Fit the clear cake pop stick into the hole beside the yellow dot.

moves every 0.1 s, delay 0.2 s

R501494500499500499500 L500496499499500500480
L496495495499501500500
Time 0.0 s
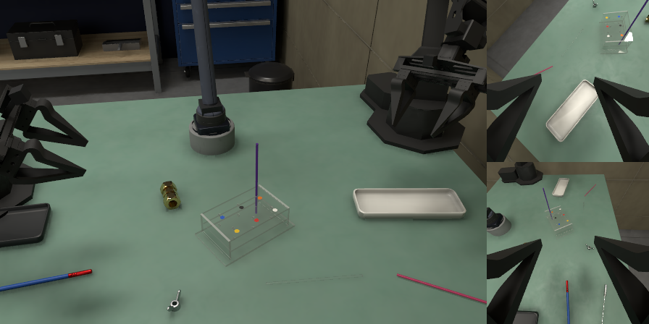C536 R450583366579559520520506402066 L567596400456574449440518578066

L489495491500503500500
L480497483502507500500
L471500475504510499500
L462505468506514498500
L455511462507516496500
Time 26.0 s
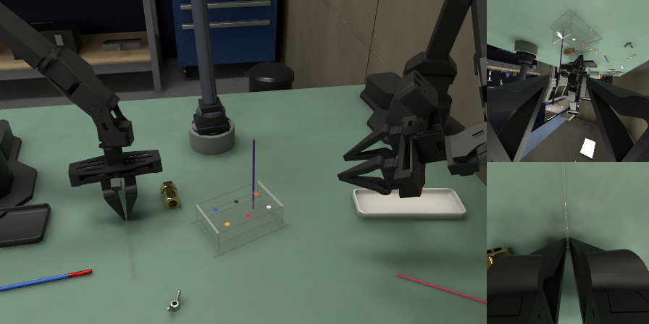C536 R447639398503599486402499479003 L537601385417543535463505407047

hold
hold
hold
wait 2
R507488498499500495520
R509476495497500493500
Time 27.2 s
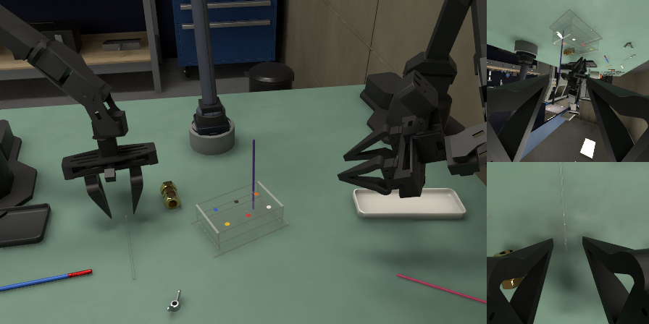C536 R448631392508597476403503478037 L537601385417543535463505407047

R519497458481499497500
R514505466487501500500
R511506474
R509504483496501500500
R508502489
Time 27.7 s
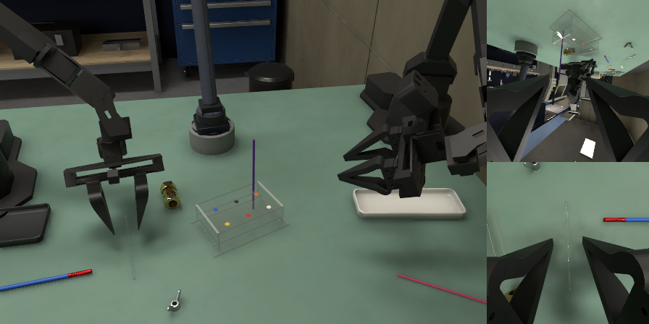C536 R452631378511588454403500477037 L537601385417543535463505407047

R506500493
hold
hold
hold
hold
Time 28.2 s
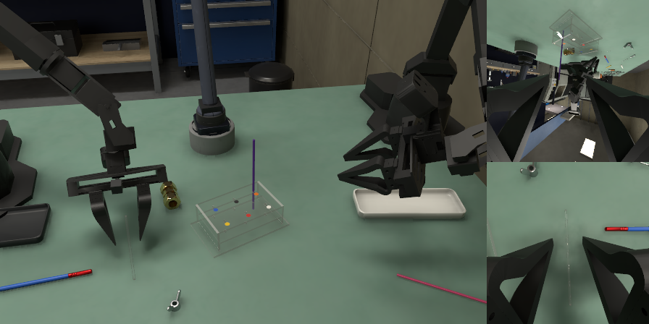C536 R453632376510588453403499477037 L537601385417543535463505407047

R503504498500500499483
R503511498501500499500
R502517498
R502519498501500500500
R501518498
R500515499
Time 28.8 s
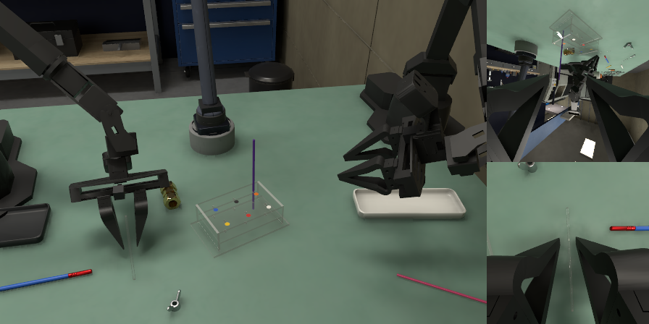C536 R454636376510588454403500478020 L537601385417543535463505407047

hold
R500505499
hold
hold
R499504499500500500481
hold
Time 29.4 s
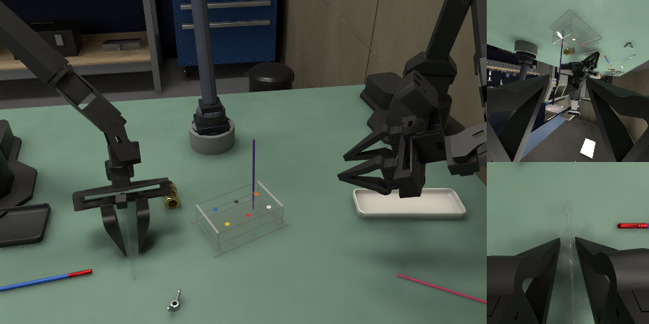C536 R454639376510588454403500478019 L537601385417543535463505407047

hold
hold
R496504498
hold
hold
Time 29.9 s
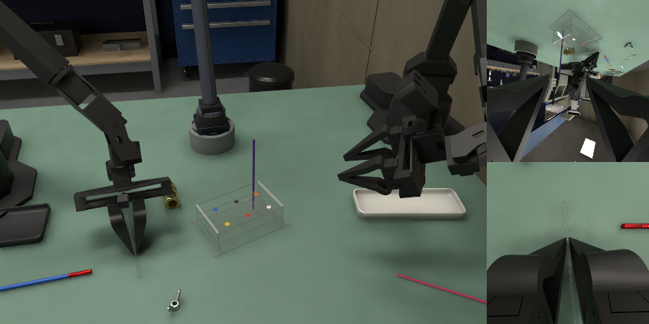C536 R455639376512588453403501477003 L537601385417543535463505407047

hold
R500489498500501499500
R504474497500502496500
R507458497501505491500
R513442495503510484500
R516434494510519480500
R518433494518526479500
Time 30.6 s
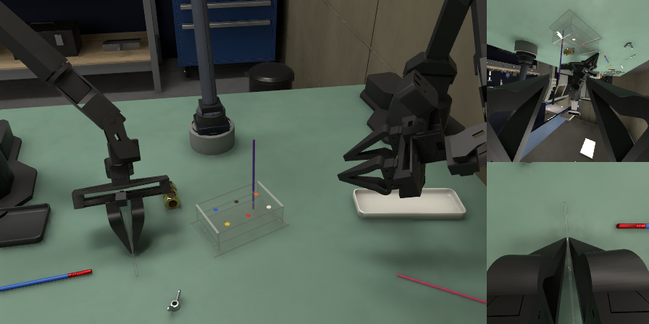C536 R455635376512588454402502479003 L537601385417543535463505407047

R519441495527531480500
R520451496533532481500
R520460496537530482500
R521465495539528483500
R522469495541525483500
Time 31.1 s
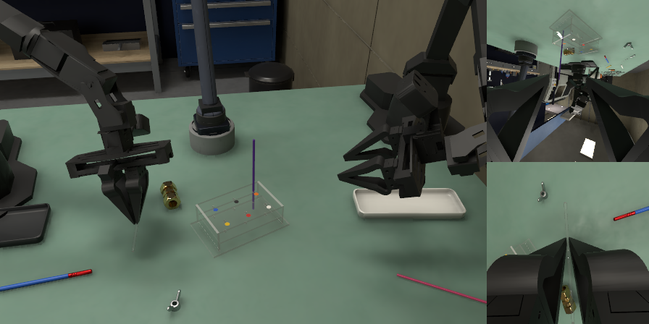C536 R460617375518596477404522518003 L537601385417543535463505407047

R523474495543522482500
R524476496544519481500
R525477495544517480500
R527478495544515479500
R528480494543514478500
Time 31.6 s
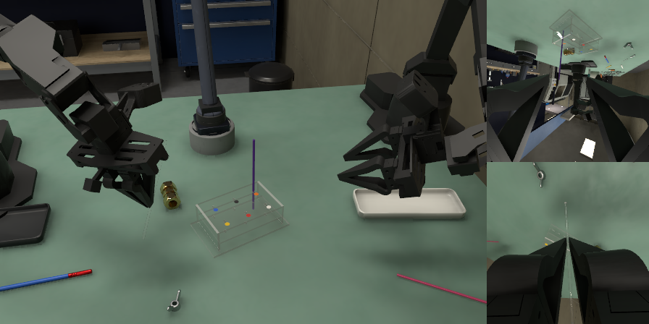C536 R468608374538590523421518559003 L537601385417543535463505407047

R529484495540511479500
R530488497534509481500
R529495501524505486500
R526501504514503490500
R520503505507501494500
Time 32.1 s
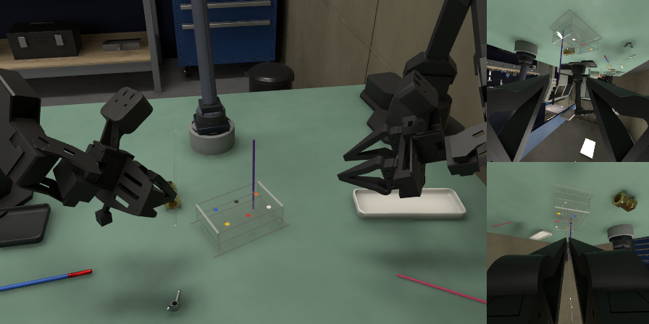C536 R478604374562556555434499575003 L537601385417543535463505407047

R514502506
hold
hold
hold
hold
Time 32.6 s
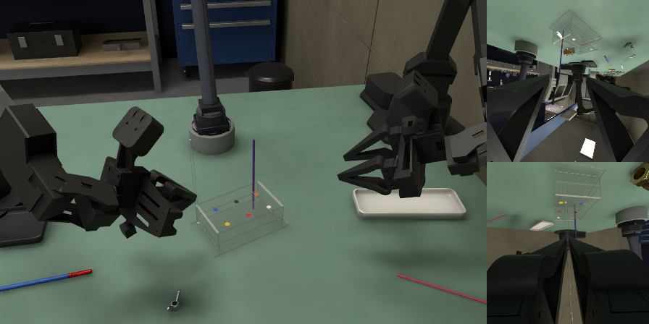C536 R483607376565547559435495576003 L537601385417543535463505407047

hold
R513498506500500499500
R521501512
R527505517
R527508518500501499500
R522508515
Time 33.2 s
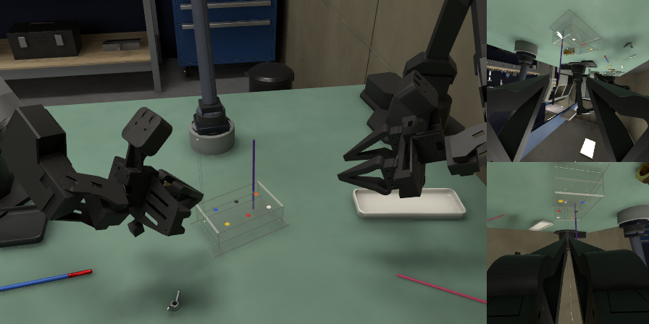C536 R487608379565547560435494576003 L537601385417543535463505407047

R517507510500501499500
R511503505
R508500502
hold
hold
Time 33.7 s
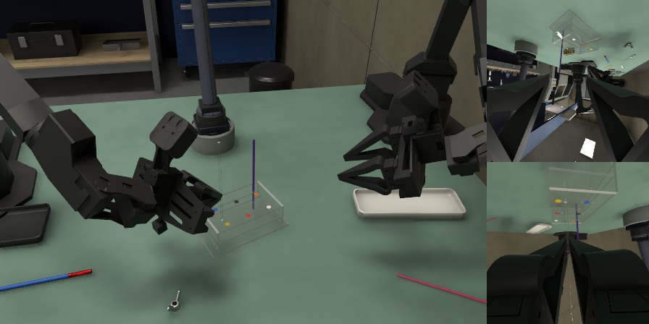C536 R492613383565547560435493576003 L537601385417543535463505407047

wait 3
R505494499
hold
R506494500
hold
hold
R505495500
hold
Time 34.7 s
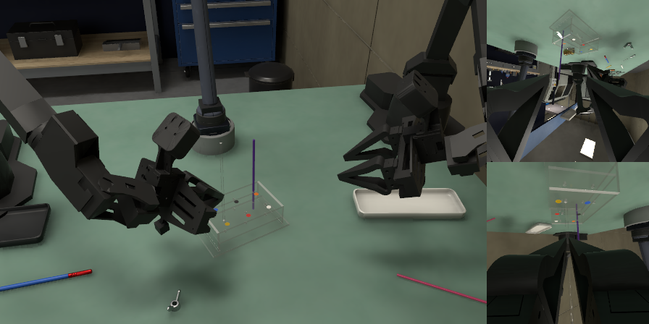C536 R492613384565547560435493576003 L537601385417543535463505407047

R505496499
hold
R504496499
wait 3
R504495499501501500500
R504495499503502501500
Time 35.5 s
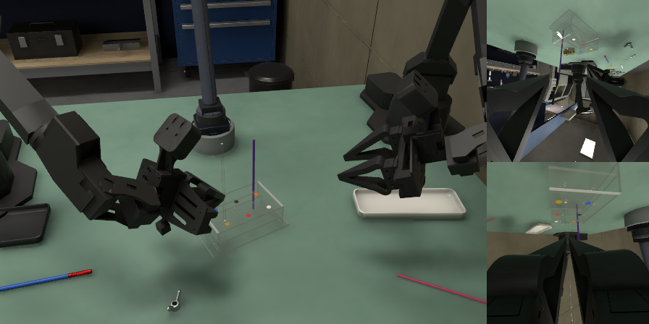C536 R493613384565547560435493576003 L537601385417543535463505407047

R504496499503502502500
R503497499501501501500
R502497500497498497500
R502497500493495494500
R502497500492494493500
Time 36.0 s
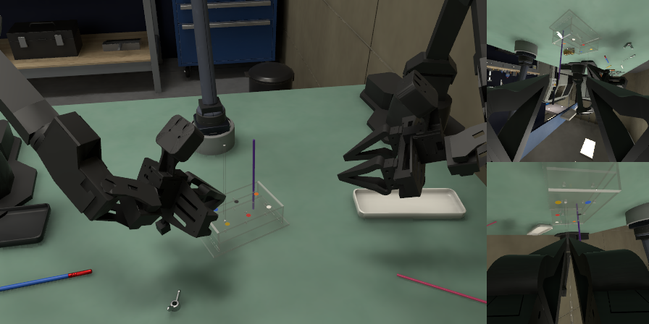C536 R493613383565547560437490577003 L537601385417543535463505407047

R502497499495497496500
R502495499501501501500
R503495499505504504500
R503495498506505505500
R503495498503503502500
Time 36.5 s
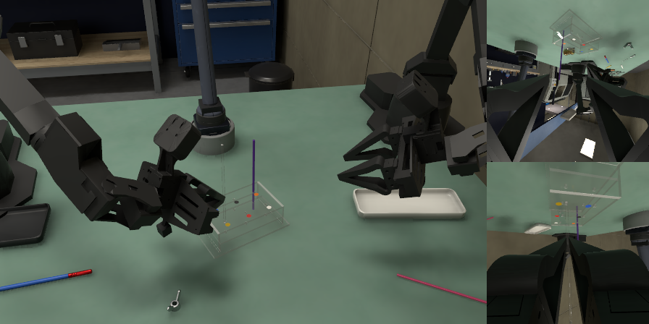C536 R493614384564548560435493575003 L537601385417543535463505407047

R503495499499499498500
R503495499495497495500
R503494499
R503494499497499497500
hold
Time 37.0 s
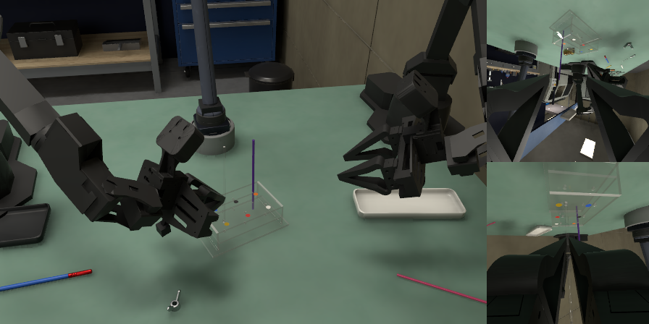C536 R493614383564548560435492576003 L537601385417543535463505407047

R503493499499500499500
hold
R503493499
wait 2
R502499499499501497500
R500504498500501497500
R500508498500501496500
R499510497
R500509497
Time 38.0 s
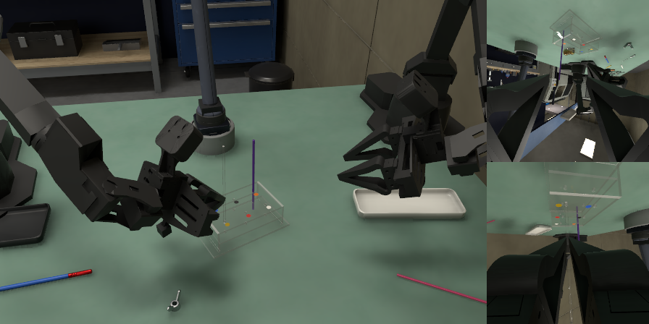C536 R493615384564548560435494575003 L537601385417543535463505407047

R500509498
R501510498
R501510498
R501510498
R501509499
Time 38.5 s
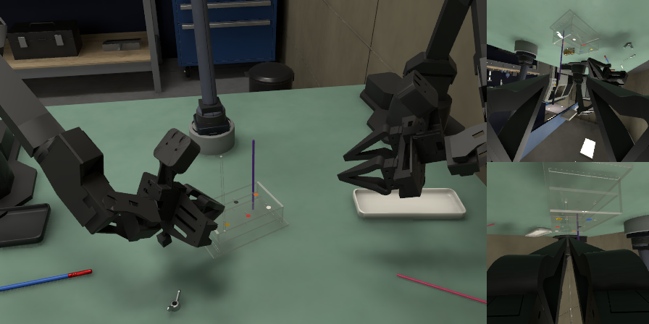C536 R492620383565547560435495575003 L537601385417543535463505407047

R501507498
R501504498
R501502498
hold
hold
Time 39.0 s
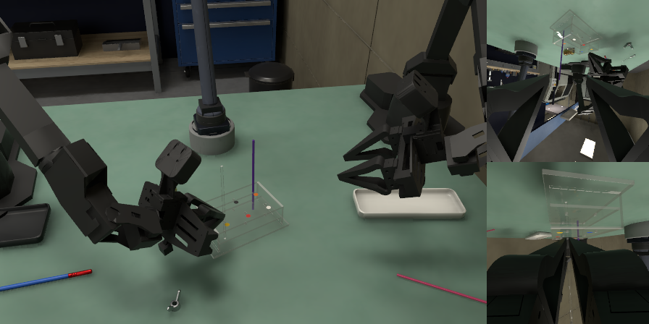C536 R492623383565547560435494575003 L537601385417543535463505407047

R501498498
R501498498500501499524
hold
hold
hold
hold
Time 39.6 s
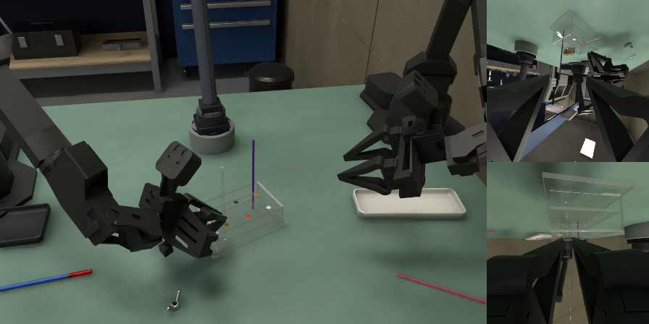C536 R492624383565547560435495575020 L537601385417543535463505407047

hold
R500496498
R498486496499501498500
R495474493498500497500
R486463485498500496500
